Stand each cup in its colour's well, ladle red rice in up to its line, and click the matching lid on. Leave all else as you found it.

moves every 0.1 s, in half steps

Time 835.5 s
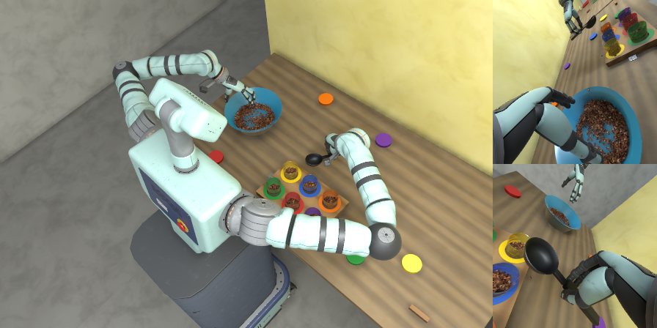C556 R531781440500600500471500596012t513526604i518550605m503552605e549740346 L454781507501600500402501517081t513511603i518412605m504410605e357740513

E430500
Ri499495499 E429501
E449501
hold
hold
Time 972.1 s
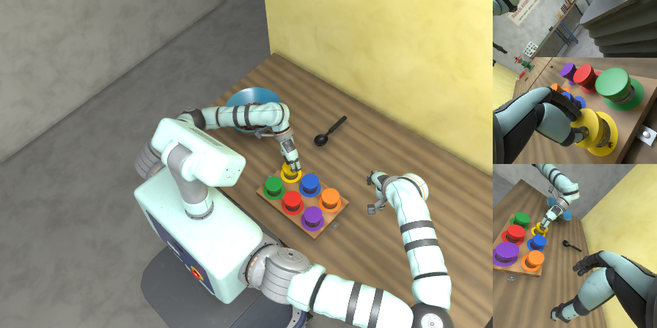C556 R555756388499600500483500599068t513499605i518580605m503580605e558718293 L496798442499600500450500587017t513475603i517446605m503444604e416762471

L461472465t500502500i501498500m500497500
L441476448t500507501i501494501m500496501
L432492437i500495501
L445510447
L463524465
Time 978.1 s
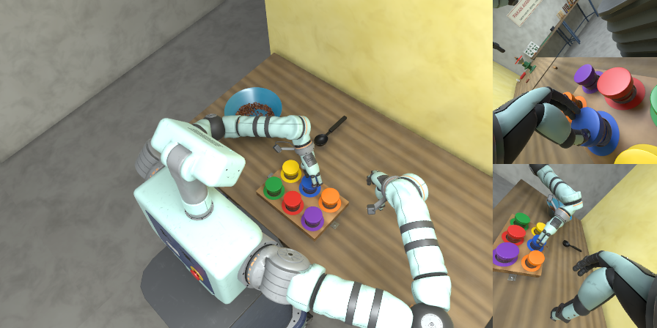C556 R554756388499600500483500598068t513499605i518580605m503580605e558718293 L513798427500600500450500587029t513481604i518439605m503440605e433764464

L489460512501496502500m500499500
L478446524502490499500t500506501i500495501m500495501
L464446541502484499500t500514501i500486501m500486501
L454454557500480500500t500519500i500481500m500482500
L450460568498476501500m500485499
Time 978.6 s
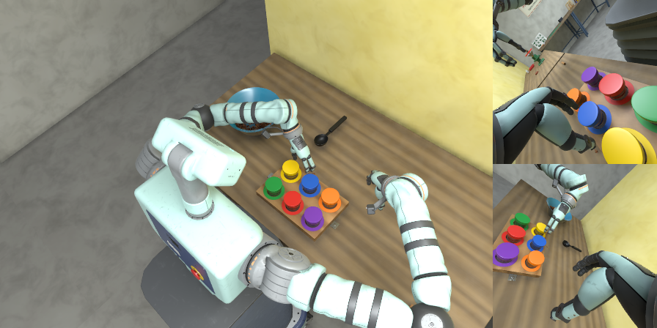C556 R554756387500600500483500599068t513499605i518580605m503580605e558717292 L504786438500600500439500579059t513496605i518424606m503425606e425758471

L448462572498474501500t500509499
L448462572500474500500
L448464572500474500500m500499500e432476518
L447462570500474500500e433474514
L450464568500474500500e438470510
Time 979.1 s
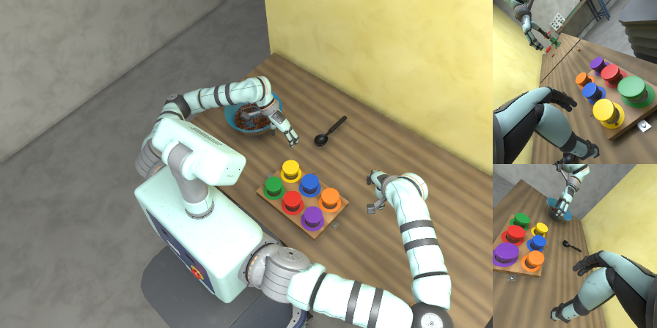C556 R554756388500600500483500598068t513499605i518580605m503580605e558718292 L491776458501600500421500561070t513502604i518420605m503419605e405751478

L455468561501476502500e444470508
L464476548501482502500e461478504
L476482530500490500500
L489490515500494500500
hold
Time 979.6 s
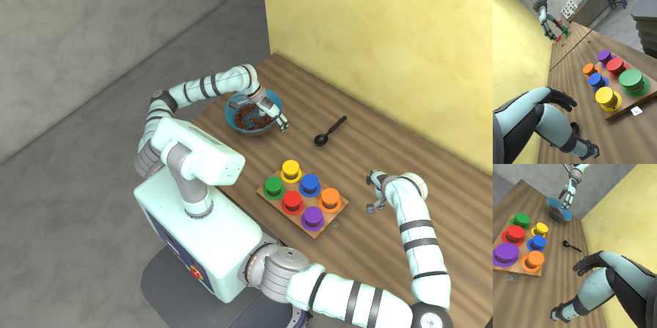C556 R554756388500600500483500598068t513499605i518580605m503580605e558717292 L484771468500600500414500551070t513502604i518420605m503419605e395745479

hold
hold
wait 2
L499498496
hold
hold
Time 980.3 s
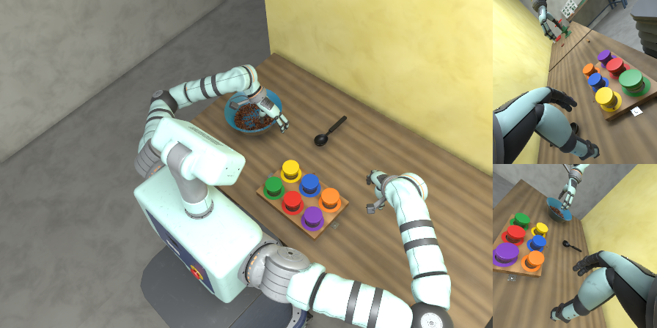C556 R554756388500600500483500598068t513499605i518580605m503580605e558717292 L484771467500600500414500551070t513502604i518420605m503419605e395745479

hold
hold
hold
hold
hold
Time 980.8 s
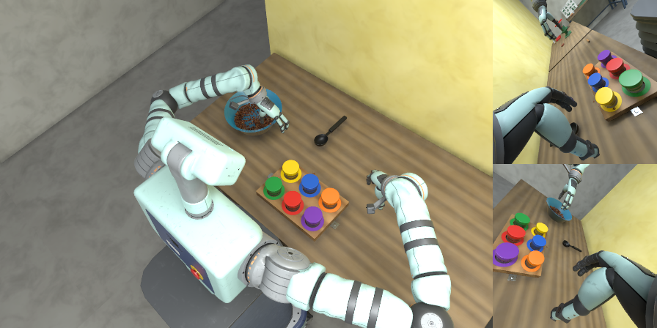C556 R554756388500600500483500598068t513499605i518580605m503580605e558717292 L484771467500600500414500551070t513502604i518420605m503419605e395745479

hold
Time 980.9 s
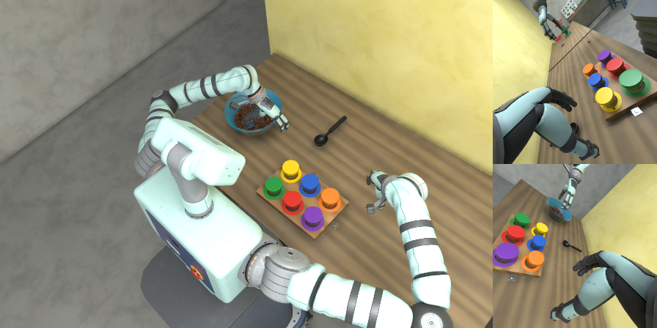C556 R554756388500600500483500598068t513499605i518580605m503580605e558717292 L484771467500600500414500551070t513502604i518420605m503419605e395745479

hold
hold
hold
hold
hold
hold
hold
hold
hold
hold
hold
hold
hold
hold
hold
hold
hold
hold
L497496500
hold
hold
L499498498
done
